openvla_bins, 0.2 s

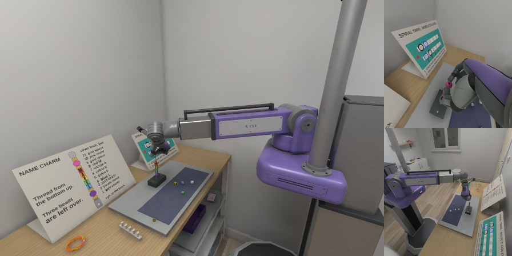R -190 139 938, -39 81 44, 46 -24 85, 1, tips 18 32 104, 18 61 104, 7 34 82, -8 30 74, -17 32 66. Camera 1398, 0 -95 -30

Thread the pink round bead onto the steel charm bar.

128 130 129 128 128 129 1 128 128 128 128 128 128 128 128 128 128 128 128 128 128 128
